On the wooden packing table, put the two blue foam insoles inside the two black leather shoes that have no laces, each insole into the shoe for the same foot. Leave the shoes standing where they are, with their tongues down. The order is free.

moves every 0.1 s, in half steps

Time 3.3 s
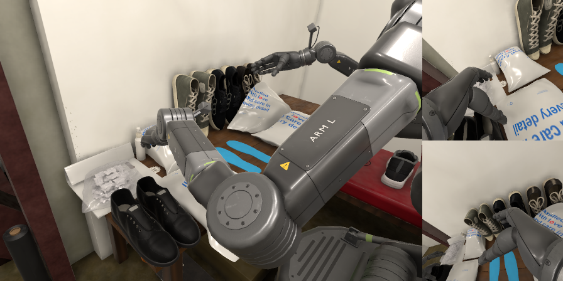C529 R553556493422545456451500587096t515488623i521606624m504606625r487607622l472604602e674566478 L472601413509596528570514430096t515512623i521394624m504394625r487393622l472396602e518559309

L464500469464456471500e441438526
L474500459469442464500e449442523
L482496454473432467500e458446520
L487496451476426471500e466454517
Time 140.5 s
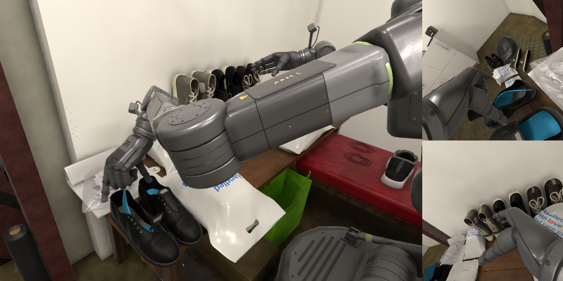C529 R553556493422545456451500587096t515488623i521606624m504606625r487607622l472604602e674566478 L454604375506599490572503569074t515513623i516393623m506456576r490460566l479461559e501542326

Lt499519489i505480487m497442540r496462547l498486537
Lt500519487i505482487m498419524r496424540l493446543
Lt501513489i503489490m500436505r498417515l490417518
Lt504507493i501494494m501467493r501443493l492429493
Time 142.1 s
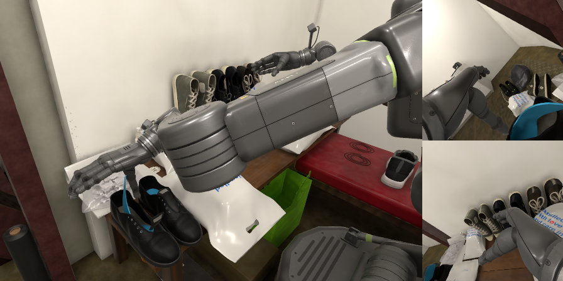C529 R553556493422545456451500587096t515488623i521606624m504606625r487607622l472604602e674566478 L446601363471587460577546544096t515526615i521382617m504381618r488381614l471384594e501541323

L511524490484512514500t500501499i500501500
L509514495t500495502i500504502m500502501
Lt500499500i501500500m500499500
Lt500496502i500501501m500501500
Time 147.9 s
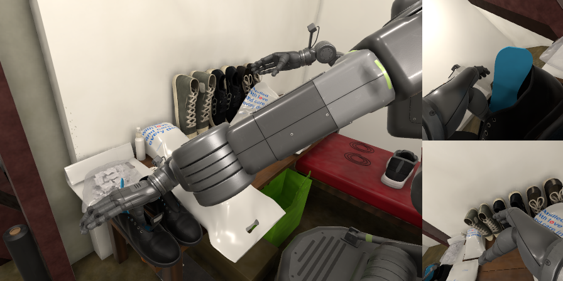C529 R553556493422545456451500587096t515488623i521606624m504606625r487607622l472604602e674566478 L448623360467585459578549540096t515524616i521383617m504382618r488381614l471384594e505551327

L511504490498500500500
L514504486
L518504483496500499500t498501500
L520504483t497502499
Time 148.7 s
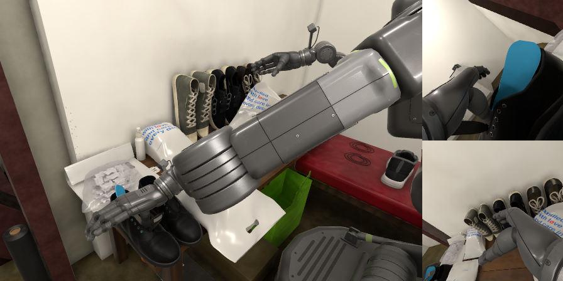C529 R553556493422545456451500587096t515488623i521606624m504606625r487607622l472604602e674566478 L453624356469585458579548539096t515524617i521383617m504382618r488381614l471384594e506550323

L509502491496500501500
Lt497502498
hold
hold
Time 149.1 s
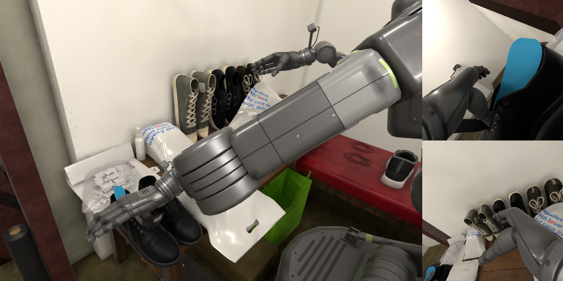C529 R553556493422545456451500587096t515488623i521606624m504606625r487607622l472604602e674566478 L454624355469585457579548538096t513525615i521383617m504382618r488381614l471384594e506550322

Lt499501499
L502496498
L500488498t501501500
L498474500
L496460503t501500500
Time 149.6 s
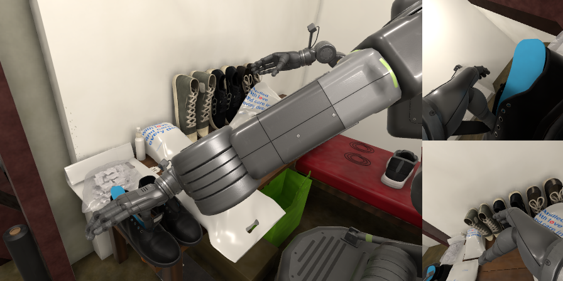C529 R553556493422545456451500587096t515488623i521606624m504606625r487607622l472604602e674566478 L454621355469584456579549538096t514526615i521383617m504382618r488381614l471384594e506550322

L495452507t501499501
L489446510e487474494
L483444512502500502500e486472498
L480442517
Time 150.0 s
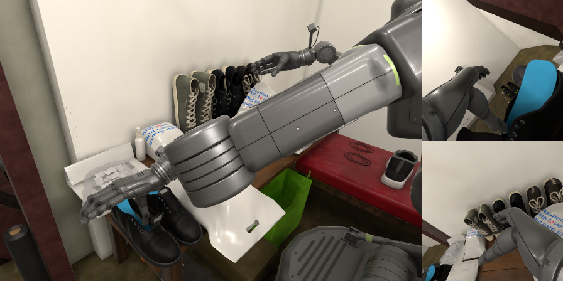C529 R553556493422545456451500587096t515488623i521606624m504606625r487607622l472604602e674566478 L451612357468585457578549538096t515525616i521383617m504382618r488381614l471384594e504545320

L473446524504500503500
L464452531504500503500
L460462534504500503500
L465472529504500501500
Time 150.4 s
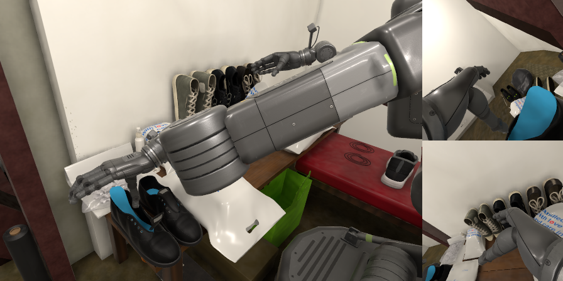C529 R553556493422545456451500587096t515488623i521606624m504606625r487607622l472604602e674566478 L444603363467585459578549539096t515525616i521383617m504382618r488381614l471384594e502542323

L476480519
L489490510
L498496500500500502500
hold
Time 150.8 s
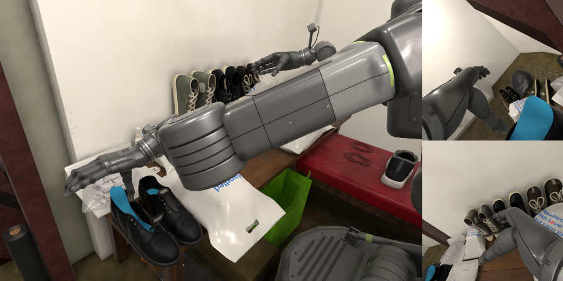C529 R553556493422545456451500587096t515488623i521606624m504606625r487607622l472604602e674566478 L442602364466585460577549540096t515525616i521383617m504382618r488381614l471384594e501542324

hold
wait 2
L493506505501500504500
L485514510499502508500
L478526515497502510500
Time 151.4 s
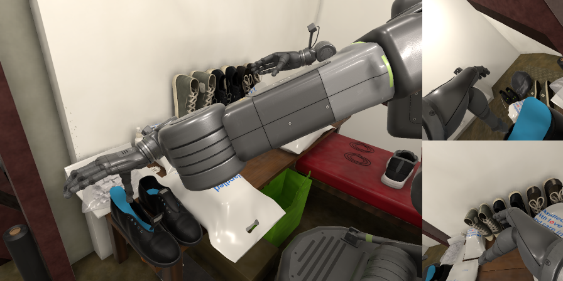C529 R553556493422545456451500587096t515488623i521606624m504606625r487607622l472604602e674566478 L440603365464584460576551540096t515525616i521383617m504382618r488381614l471384594e501543326

L478534517498502512500
L483536512
L493536507499502506500
L498532500e505514520
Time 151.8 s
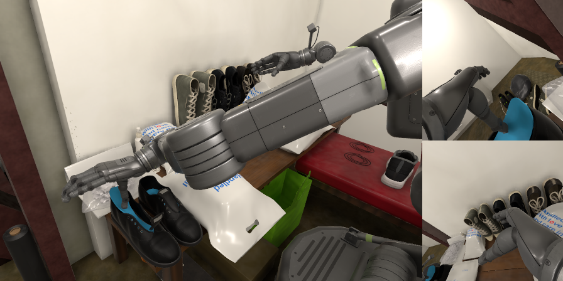C529 R553556493422545456451500587096t515488623i521606624m504606625r487607622l472604602e674566478 L437610368459582459573556538096t515525616i521383617m504382618r488381614l471384594e503548332

L502530500e504512518
L504528499t501499500e504512516
L506526499
L506526499
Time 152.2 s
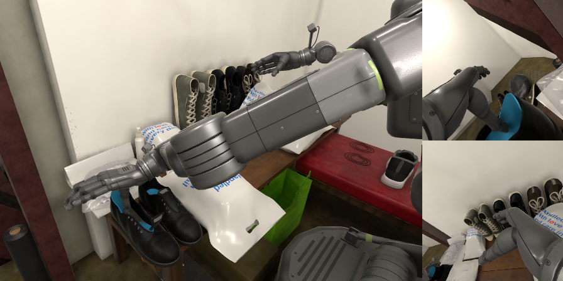C529 R553556493422545456451500587096t515488623i521606624m504606625r487607622l472604602e674566478 L437616368459581459573556538096t515524616i521383617m504382618r488381614l471384594e503550335

L504522499502500500500
L506522499502500498500
L506520499503500496500
L508518497
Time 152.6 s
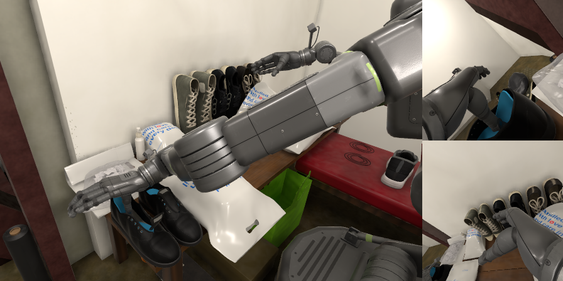C529 R553556493422545456451500587096t515488623i521606624m504606625r487607622l472604602e674566478 L438621368460582460574555539096t516524616i521383617m504382618r488381614l471384594e505552336

L509512495503498496500
L515508492t499501500
L517506490501498496500t499502499
L517506490501500496500
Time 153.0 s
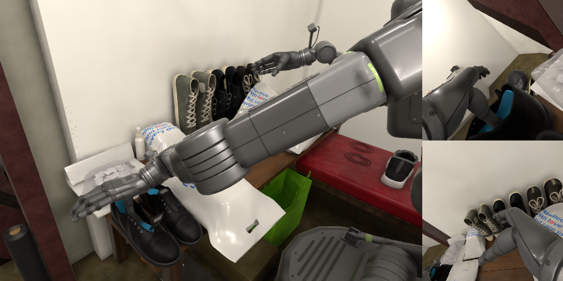C529 R553556493422545456451500587096t515488623i521606624m504606625r487607622l472604602e674566478 L440622367462584462575552541096t517522617i521383617m504382618r488381614l471384594e505553335

L513506492t497503498
L509504493t497504498
hold
Lt497505498
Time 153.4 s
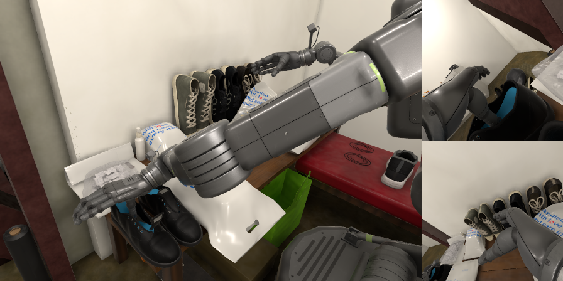C529 R553556493422545456451500587096t515488623i521606624m504606625r487607622l472604602e674566478 L441623366464585462576550541096t516523616i521383617m504382618r488381614l471384594e505552333

hold
Lt496504498
L504504499500500500500t496504498
L504504501502500498500
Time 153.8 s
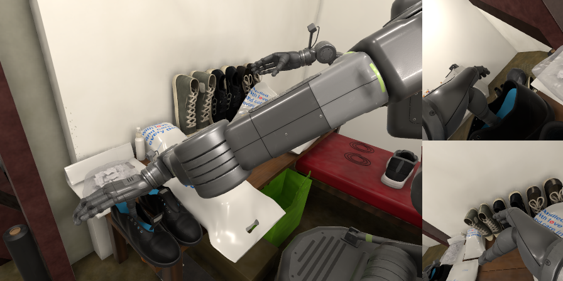C529 R553556493422545456451500587096t515488623i521606624m504606625r487607622l472604602e674566478 L442623366464586463576550542096t514524616i521383617m504382618r488381614l471384594e505552333

L504506503503500494500
L505508505505500489500t499503498
L505506507506498487500t500503498
L503500510509498489500t501503498
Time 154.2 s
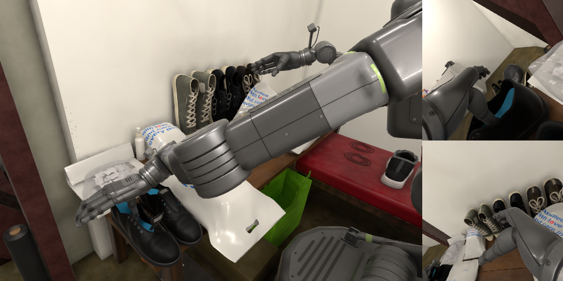C529 R553556493422545456451500587096t515488623i521606624m504606625r487607622l472604602e674566478 L442625367471589466579543544096t512525615i521383617m504382618r488381614l471384594e505552333

L499486508505500495500t503503498
L495468505504500503500t503503498
L486452504502502512500t501502499
L480444505500502518500e490480497
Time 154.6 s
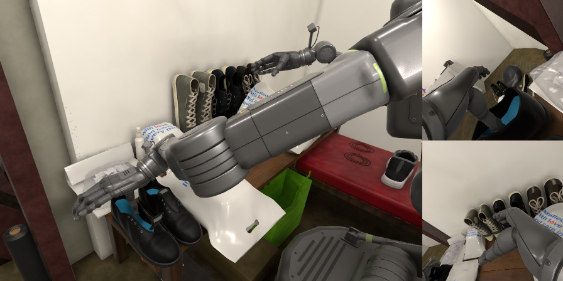C529 R553556493422545456451500587096t515488623i521606624m504606625r487607622l472604602e674566478 L441619369468589468578544545096t514528614i521383617m504382618r488381614l471384594e504550331

L473448510499502520500t501498502
L465454513499500524500
L466468515501500522500t501497502
L470480514501500520500
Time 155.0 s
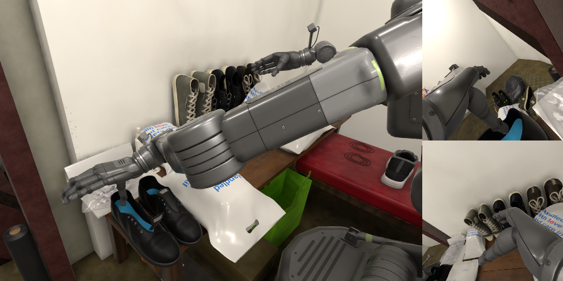C529 R553556493422545456451500587096t515488623i521606624m504606625r487607622l472604602e674566478 L434611371456584468571554545096t515525616i521383617m504382618r488381614l471384594e503548333

L479490509502502514500
hold
L498498500500500502500
L502498500
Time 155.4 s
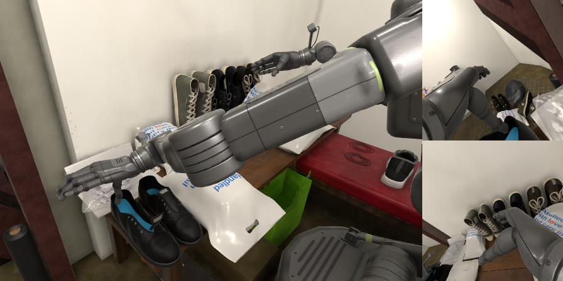C529 R553556493422545456451500587096t515488623i521606624m504606625r487607622l472604602e674566478 L431610372452582469569557545096t515525616i521383617m504382618r488381614l471384594e503549335

hold
hold
L500504500
L500510500502500502500
L498520502504500501500
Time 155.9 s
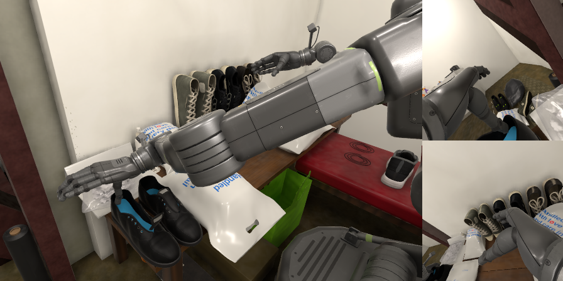C529 R553556493422545456451500587096t515488623i521606624m504606625r487607622l472604602e674566478 L431612372452582469569557545096t515525616i521383617m504382618r488381614l471384594e503549336

L499524504506500503500
L499526504
L500526502
L502524500502500500500
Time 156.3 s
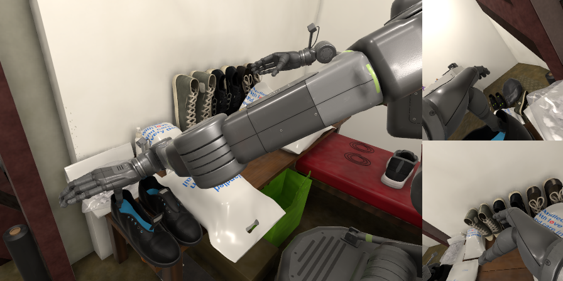C529 R553556493422545456451500587096t515488623i521606624m504606625r487607622l472604602e674566478 L431617373451582471568557546096t515525616i521383617m504382618r488381614l471384594e504552338

L502522500502500498500
L502520502
L502518502502500498500
L506514503503500496500
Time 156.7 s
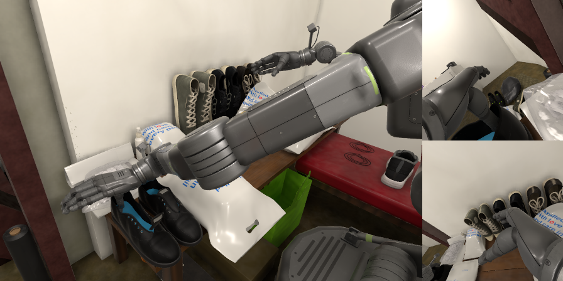C529 R553556493422545456451500587096t515488623i521606624m504606625r487607622l472604602e674566478 L431621373452583472568556547096t515525616i521383617m504382618r488381614l471384594e506554340

L509510507505500491500
L511508509507502489500
L511504509507502489500
L511492505503500492500t501504498e491486491
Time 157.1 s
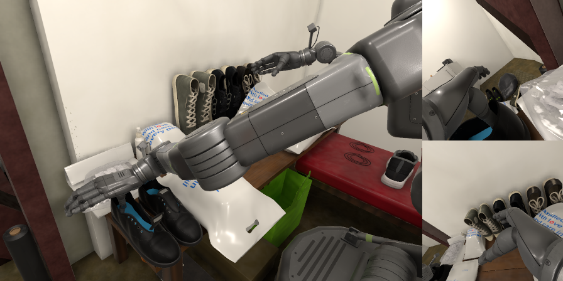C529 R553556493422545456451500587096t515488623i521606624m504606625r487607622l472604602e674566478 L433623375457587476572550549096t515521618i521383617m504382618r488381614l471384594e506554339

L510474501499500494500e488480487
L509454493496500497500
L510442487494500497500
L515436478487500496500t499499500
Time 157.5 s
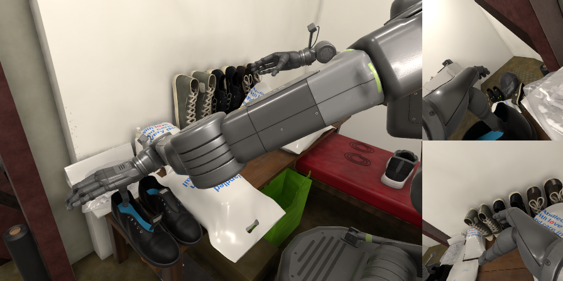C529 R553556493422545456451500587096t515488623i521606624m504606625r487607622l472604602e674566478 L435616374460588474574548548096t516525616i521383617m504382618r488381614l471384594e503550335

L519434473485500494500
L519444475485500494500
L516458482489500495500
L511476490
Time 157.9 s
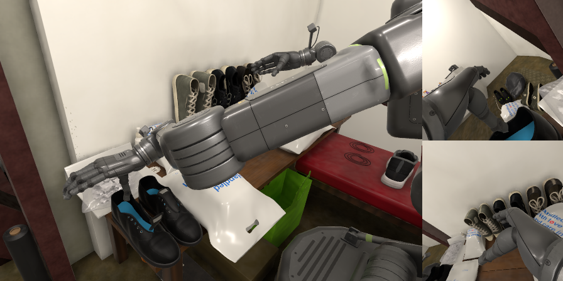C529 R553556493422545456451500587096t515488623i521606624m504606625r487607622l472604602e674566478 L438606369463587466576549543096t515524616i521383617m504382618r488381614l471384594e502545329

hold
hold
hold
L511504490496500501500
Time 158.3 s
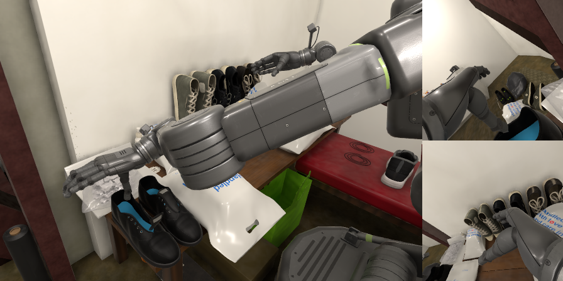C529 R553556493422545456451500587096t515488623i521606624m504606625r487607622l472604602e674566478 L438605369463586466576549543096t515524616i521383617m504382618r488381614l471384594e501544328

L523510479492500499500
L540520464488500500500e504504485
L547526459486500500500
L547530459486500504500
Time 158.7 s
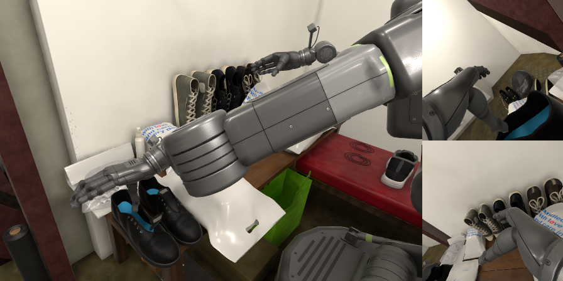C529 R553556493422545456451500587096t515488623i521606624m504606625r487607622l472604602e674566478 L446609362463583459576553539096t515524616i521383617m504382618r488381614l471384594e502545325

L540532468487502506500
L529534478487502510500
L520536487487504512500
L511534492491502509500
